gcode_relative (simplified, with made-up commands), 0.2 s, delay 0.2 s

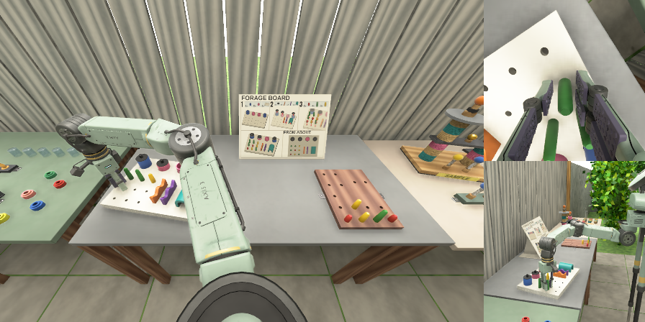R 655 468 53, 0 0 -100, 64 77 0, 29. Base. Head 0 42. Camera 239 0 553, 74 0 -67, 0 -100 0

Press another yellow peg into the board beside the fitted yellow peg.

G91 G1 X-0.7 Y-3.1 Z44.9 A0.0 B0.0 C0.5 S33.1
